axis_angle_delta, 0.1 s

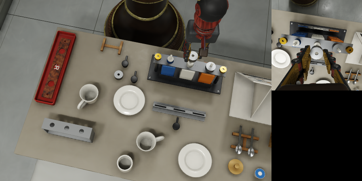R 432 465 215, 0 0 -100, -54 84 0, 34. Camera 964 582 1221, -29 -19 -94, -57 82 0

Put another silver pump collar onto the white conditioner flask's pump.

position: -0.3 0.0 -0.7; rotation: -0.03 0.03 1.00 2.5; gripper: 2.8
